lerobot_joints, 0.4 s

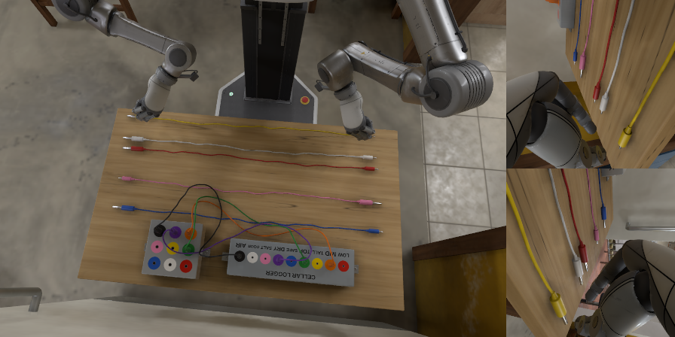R joints 10 59 -74 131 -26 -108 58, 371 -387 54, 1 -75 -66, 100 2 0, 11, tips 15 31 135, 16 70 136, 7 47 80, -11 44 71. L joints 74 40 -147 140 22 -114 127, 369 329 55, -1 74 -67, -100 1 2, 9, tips 16 -33 134, 16 -68 136, 7 -47 80, -11 -43 71. Torso joints 831. Base. Camera 851 27 1045, -31 -4 -95, -10 99 -1
{"right_j1.pos": 9.7, "right_j2.pos": 59.2, "right_j3.pos": -73.6, "right_j4.pos": 131.4, "right_j5.pos": -25.7, "right_j6.pos": -107.6, "right_j7.pos": 57.9, "right_grip.pos": 11, "right_thumb_x.pos": 15.3, "right_thumb_y.pos": 31.2, "right_thumb_z.pos": 134.6, "right_index_x.pos": 16.2, "right_index_y.pos": 70.1, "right_index_z.pos": 135.6, "right_middle_x.pos": 7.1, "right_middle_y.pos": 46.9, "right_middle_z.pos": 79.9, "right_ring_x.pos": -10.7, "right_ring_y.pos": 43.5, "right_ring_z.pos": 70.9, "left_j1.pos": 74.2, "left_j2.pos": 39.9, "left_j3.pos": -146.7, "left_j4.pos": 139.9, "left_j5.pos": 22.0, "left_j6.pos": -114.3, "left_j7.pos": 126.7, "left_grip.pos": 8, "left_thumb_x.pos": 15.6, "left_thumb_y.pos": -32.6, "left_thumb_z.pos": 134.4, "left_index_x.pos": 16.3, "left_index_y.pos": -68.5, "left_index_z.pos": 135.6, "left_middle_x.pos": 6.7, "left_middle_y.pos": -46.7, "left_middle_z.pos": 79.6, "left_ring_x.pos": -10.7, "left_ring_y.pos": -43.3, "left_ring_z.pos": 70.9, "t1.pos": 831.1, "forward.pos": 0.0, "left.pos": 0.0, "turn_left.pos": 0.0}

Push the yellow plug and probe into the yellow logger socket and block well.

{"right_j1.pos": 9.7, "right_j2.pos": 59.3, "right_j3.pos": -73.6, "right_j4.pos": 131.4, "right_j5.pos": -25.7, "right_j6.pos": -107.6, "right_j7.pos": 57.9, "right_grip.pos": 10, "right_thumb_x.pos": 15.4, "right_thumb_y.pos": 31.2, "right_thumb_z.pos": 134.6, "right_index_x.pos": 15.9, "right_index_y.pos": 70.4, "right_index_z.pos": 135.6, "right_middle_x.pos": 6.9, "right_middle_y.pos": 46.7, "right_middle_z.pos": 79.6, "right_ring_x.pos": -11.2, "right_ring_y.pos": 44.0, "right_ring_z.pos": 71.0, "left_j1.pos": 76.0, "left_j2.pos": 48.0, "left_j3.pos": -146.6, "left_j4.pos": 140.3, "left_j5.pos": 11.6, "left_j6.pos": -103.6, "left_j7.pos": 118.3, "left_grip.pos": 8, "left_thumb_x.pos": 15.7, "left_thumb_y.pos": -32.7, "left_thumb_z.pos": 134.4, "left_index_x.pos": 15.9, "left_index_y.pos": -68.9, "left_index_z.pos": 134.9, "left_middle_x.pos": 6.6, "left_middle_y.pos": -46.8, "left_middle_z.pos": 79.8, "left_ring_x.pos": -10.7, "left_ring_y.pos": -43.2, "left_ring_z.pos": 71.0, "t1.pos": 830.4, "forward.pos": 0.0, "left.pos": 0.0, "turn_left.pos": 0.0}
